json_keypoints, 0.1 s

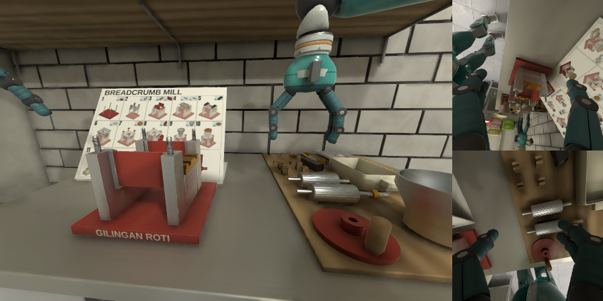R 449 -298 142, 7 -6 -100, -56 -83 1, 98, tips 0 -58 146, 12 57 147, -12 57 147. L 516 204 195, -6 -42 -91, 99 -13 0, 126, tips 0 75 146, 12 -74 147, -12 -74 147. Base. Head -20 14. Camera 196 -32 187, 91 -33 -24, -34 -94 0
{"right": {"points": [440.2, -290.8, 261.1, 482.2, -249.6, 141.1, 415.9, -346.8, 142.2], "thumb": [0.0, -58.0, 145.5], "index": [11.5, 56.8, 146.6], "middle": [-11.5, 56.9, 146.7]}, "left": {"points": [522.8, 254.2, 304.0, 588.6, 194.5, 195.1, 443.8, 213.6, 195.2], "thumb": [0.0, 74.9, 145.5], "index": [11.5, -73.8, 146.6], "middle": [-11.5, -74.4, 146.8]}, "base": [0.0, 0.0, 0.000], "head": [-0.349, 0.245]}

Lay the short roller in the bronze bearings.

{"right": {"points": [423.2, -336.2, 248.8, 458.3, -287.6, 129.1, 412.6, -396.7, 129.9], "thumb": [0.0, -58.2, 145.5], "index": [11.5, 57.1, 146.6], "middle": [-11.5, 57.3, 146.6]}, "left": {"points": [522.6, 254.1, 304.2, 588.2, 194.5, 195.3, 443.7, 213.6, 195.3], "index": [11.5, -74.4, 146.4], "middle": [-11.5, -73.4, 147.0]}, "base": [0.1, 0.1, 0.000]}
